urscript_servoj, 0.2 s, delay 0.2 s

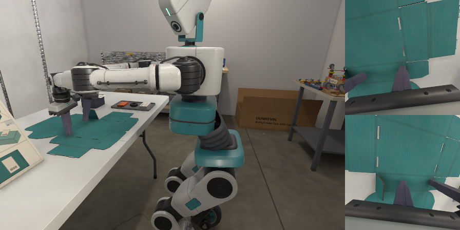R joints 84 9 -85 48 -89 76 -142, 628 -34 777, 9 25 -96, 0 97 25, 0. L joints 88 13 -98 49 -84 75 -144, 626 103 757, 7 -10 -99, 0 99 -10, 0. Torso joints 245. Base. Camera -34 842 1157, 19 -92 -33, -98 -21 2
servoj([1.4603, 0.1569, -1.4870, 0.8313, -1.5528, 1.3184, -2.4769]) # right
rq_move(255) # right
servoj([1.5285, 0.2228, -1.7051, 0.8630, -1.4693, 1.3173, -2.5089]) # left
rq_move(255) # left
set_torso([0.245])
set_base([0.000, 0.000, 0.0000])

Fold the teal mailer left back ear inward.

servoj([1.4211, 0.1136, -1.5223, 0.7845, -1.5923, 1.2749, -2.4738]) # right
servoj([1.5515, 0.2906, -1.7091, 0.8260, -1.4580, 1.4046, -2.6119]) # left
set_base([0.000, 0.000, 0.0002])
